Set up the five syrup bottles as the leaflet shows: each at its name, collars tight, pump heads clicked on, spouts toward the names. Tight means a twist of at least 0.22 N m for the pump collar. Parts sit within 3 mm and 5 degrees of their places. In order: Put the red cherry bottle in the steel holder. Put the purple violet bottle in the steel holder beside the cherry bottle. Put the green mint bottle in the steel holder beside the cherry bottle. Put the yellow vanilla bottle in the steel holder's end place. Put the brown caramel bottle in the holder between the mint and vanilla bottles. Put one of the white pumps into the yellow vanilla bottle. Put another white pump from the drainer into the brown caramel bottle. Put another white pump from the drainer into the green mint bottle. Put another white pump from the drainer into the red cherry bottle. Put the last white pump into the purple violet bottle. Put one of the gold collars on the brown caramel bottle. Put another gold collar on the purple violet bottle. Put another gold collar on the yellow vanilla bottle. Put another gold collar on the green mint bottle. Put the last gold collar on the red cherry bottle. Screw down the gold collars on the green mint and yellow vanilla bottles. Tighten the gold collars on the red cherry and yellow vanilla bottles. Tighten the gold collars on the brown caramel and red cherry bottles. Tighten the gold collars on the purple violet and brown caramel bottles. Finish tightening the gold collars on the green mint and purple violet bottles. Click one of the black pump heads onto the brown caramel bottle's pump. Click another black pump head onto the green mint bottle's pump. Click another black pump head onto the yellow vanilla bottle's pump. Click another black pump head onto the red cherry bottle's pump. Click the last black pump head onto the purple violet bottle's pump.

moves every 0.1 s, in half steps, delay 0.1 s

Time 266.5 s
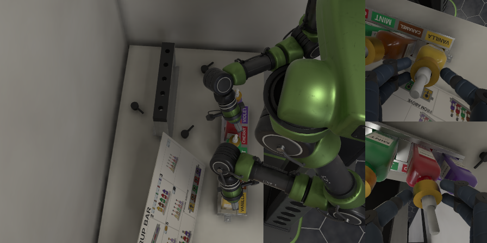C565 R540838409517596523449489585040t500471645i512528647m488529647e597784453 L535838343510598520533516407041t500530645i512471647m488472646e604766321

Ri500501500 L502500498500470500500
Lt500500501
Rt500499500
hold
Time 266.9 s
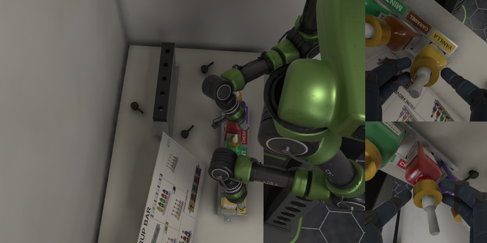C565 R540838409515596525437490577042t500470645i512529647m488529647e595784453 L535838343507598521545516412041t500530646i512471647m488472646e605766325

Rt500503500i500496500m500496500 Lt500496500i500504500m500503501
Rt500504500i500495500m500495500 Lt500495500i500505500m500504501
Rt500504500 L500500502500502500500t500498499i500501500m500501500
R500498500500502500500t500503499i500497499m500497499 Lt500491497i500506498m500506498
R500498500500510500500t500510497i500493498m500492498 L500500502500510500500t500486495i500511497m500510497
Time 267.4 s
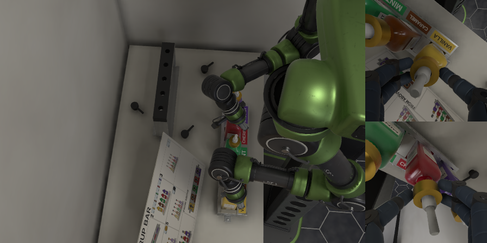C565 R540838409515596525437490577034t500474645i512524646m488525647e595784453 L535838343507598521544515412034t500526645i512474646m488475646e605766325

R498500502500548500500i500493498m500491497 L500498500500546500500t500482494i500514496m500513496
R498500502500590500500t500507498i500495499m500493498 L498498502500590500500t500483494i500514496
R496500504500624500500t500508498i500495499m500492498 L496498502500624500500t500483494i500515496
R496500504500638500500t500509498i500494499m500492498 L496498504500636500500t500484495i500514496m500511497
